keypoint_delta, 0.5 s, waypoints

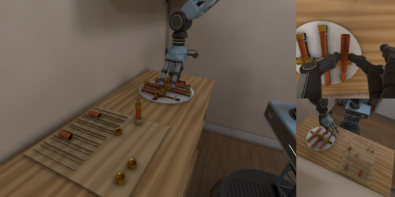R 144 316 814, -2 100 -3, -52 -3 -85, 16, tips 0 -24 175, 30 94 177, 0 16 177, -30 100 174. Base. Camera 437, 0 47 88, 100 -1 0

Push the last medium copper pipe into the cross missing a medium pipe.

R500571499493499489508500514t500509497i500500500m500487495r500500500 B500500500
